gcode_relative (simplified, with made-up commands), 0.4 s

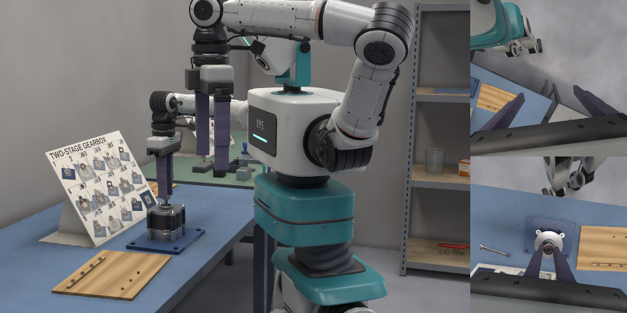R 316 -344 996, -1 0 -100, 58 82 0, 27. L 337 284 1225, 0 0 -100, 0 100 0, 128. Base. Camera 610 1371 1450, -27 -94 -20, -96 28 0

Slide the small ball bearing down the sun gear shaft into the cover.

T1 G91 G1 X-0.2 Y-0.1 Z-7.3 A0.1 B-0.2 C0.0 S0.0
